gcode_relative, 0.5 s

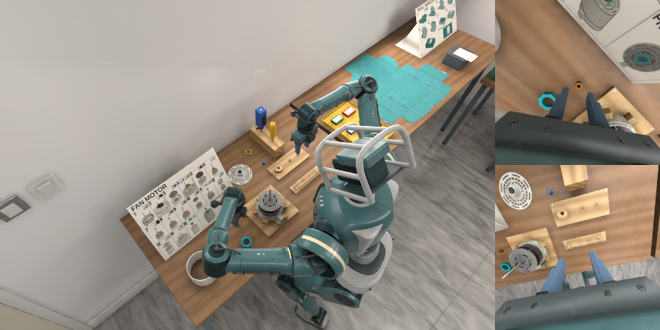R 326 -204 1023, 0 1 -100, -26 -97 -1, 45. L 424 159 843, -1 1 -100, 27 -96 -1, 34. Base. Camera -11 625 2147, 35 -46 -82, -83 -56 -4

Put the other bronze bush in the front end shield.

T1 G91 G1 X-6.7 Y-77.4 Z-25.2 A0.5 B-0.1 C0.0 S45.2
T2 G91 G1 X0.9 Y-1.3 Z-6.0
